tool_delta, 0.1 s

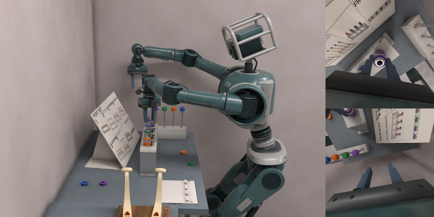R -131 477 1962, 1 100 -1, -100 1 1, 45. L -59 604 1762, 0 100 1, 85 -1 53, 34. Base. Camera 1525, 1 29 96, 100 -2 0

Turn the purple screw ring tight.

R500500500500500500500 L500500500501500557491 B500500500
